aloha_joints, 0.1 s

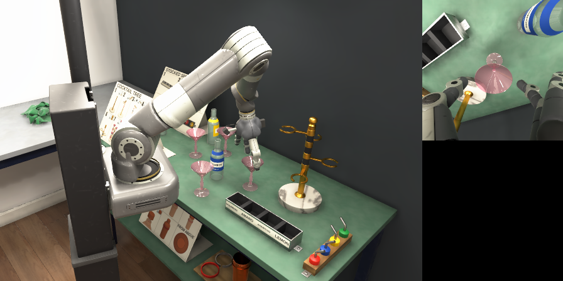R joints 25 47 61 116 -84 61 -20, 541 175 150, 16 -7 -98, 21 98 -3, 106, tips 0 -66 176, 30 122 159, 0 64 178, -30 125 157. Torso joints 832. Base. Camera -97 -917 879, 34 81 -47, 93 -37 3
[0.429, 0.816, 1.063, 2.030, -1.458, 1.069, -0.345, 0.70, 0.000, -0.066, 0.176, 0.030, 0.122, 0.159, 0.000, 0.064, 0.178, -0.030, 0.125, 0.157, 0.832, 0.000, 0.000, 0.000]

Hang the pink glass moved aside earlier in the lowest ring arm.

[0.411, 0.856, 1.030, 2.028, -1.507, 1.046, -0.305, 0.59, 0.000, -0.054, 0.176, 0.030, 0.125, 0.157, 0.000, 0.052, 0.178, -0.030, 0.125, 0.156, 0.831, 0.000, 0.000, 0.000]
